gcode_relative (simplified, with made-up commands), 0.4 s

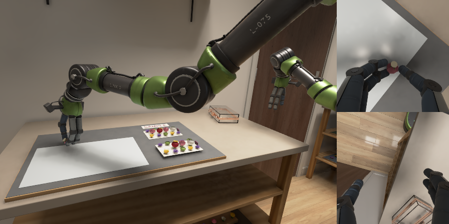R 559 -247 124, -1 0 -100, -42 91 0, 123, tips 0 -71 145, 12 70 146, -12 70 146. L 556 701 46, -9 15 -98, 83 55 1, 19, tips 0 20 145, 12 -18 146, -12 -13 147. Base. Camera -140 607 337, 90 -35 -28, -35 -94 4

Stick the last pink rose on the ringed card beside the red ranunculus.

T1 G91 G1 X0.0 Y0.0 Z0.0 A0.0 B0.0 C0.0 S124.2
T2 G91 G1 X-1.1 Y-3.2 Z9.9 A-2.3 B-1.8 C0.0 S3.1
